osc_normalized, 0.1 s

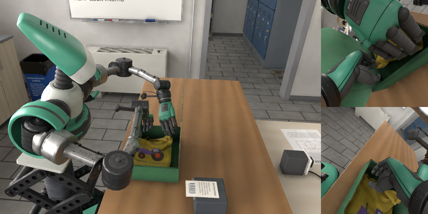R 352 128 875, -1 -2 -100, 1 100 -2, 25, tips 15 27 124, 21 67 125, 4 67 125, -13 68 122, -28 70 109. L 485 137 881, 32 -2 -95, 5 100 -1, 26, tips 15 -26 125, 21 -67 125, 4 -67 125, -12 -68 122, -27 -69 109. Base. Camera 523 -896 1597, -7 87 -49, 100 8 1

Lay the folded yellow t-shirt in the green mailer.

[0.005, -0.004, 0.047, 0.000, 0.000, 0.000, 0.45, 0.000, 0.000, 0.000, 0.000, 0.000, 0.000, 0.000, 0.000, 0.000, 0.000, 0.000, 0.000, 0.000, 0.000, 0.000, -0.006, 0.002, 0.051, 0.000, 0.000, 0.000, 0.43, 0.000, 0.000, 0.000, 0.000, 0.000, 0.000, 0.000, 0.000, 0.000, 0.000, 0.000, 0.000, 0.000, 0.000, 0.000, 0.000, 0.000, 0.000]
